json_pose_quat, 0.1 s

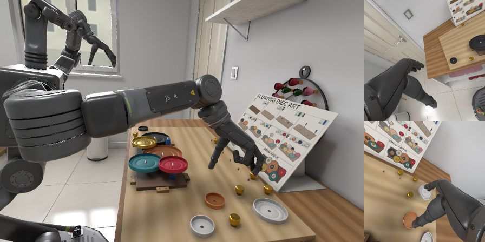R 515 -535 117, 0 0 -100, 86 -50 0, 96, tips 16 -11 123, 23 104 125, 6 104 125, -10 40 66, -22 39 59. L 280 248 348, 0 0 -100, -100 0 0, 96, tips 15 12 123, 21 -106 124, 4 -106 125, -13 -107 122, -28 -104 102. Base. Camera 158 -883 372, 46 84 -27, 89 -46 7
{"right": {"position": [0.515, -0.535, 0.117], "rotation": [0.002, -0.867, -0.499, 0.001], "gripper": 0.096, "thumb": [0.016, -0.011, 0.123], "index": [0.023, 0.104, 0.125], "middle": [0.006, 0.104, 0.125], "ring": [-0.010, 0.040, 0.066], "little": [-0.022, 0.039, 0.059]}, "left": {"position": [0.280, 0.248, 0.348], "rotation": [0.000, 0.707, -0.707, 0.002], "gripper": 0.096, "thumb": [0.015, 0.012, 0.123], "index": [0.021, -0.106, 0.124], "middle": [0.004, -0.106, 0.125], "ring": [-0.013, -0.107, 0.122], "little": [-0.028, -0.104, 0.102]}, "base": [0.000, 0.000, 0.000]}

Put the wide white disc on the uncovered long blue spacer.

{"right": {"position": [0.549, -0.575, 0.114], "rotation": [-0.001, -0.904, -0.428, 0.000], "thumb": [0.016, -0.011, 0.124], "little": [-0.021, 0.039, 0.059]}}
